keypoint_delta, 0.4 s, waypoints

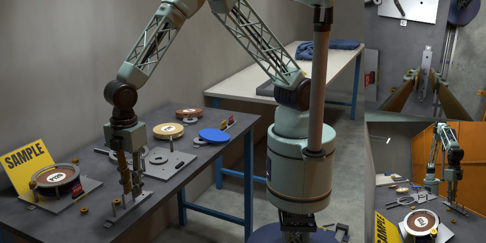R -217 697 1182, 0 100 0, 84 0 -54, 32. Base. Camera 1619, -2 36 93, 100 6 0

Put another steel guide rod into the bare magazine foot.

R500500501527500480473500515 B500500500
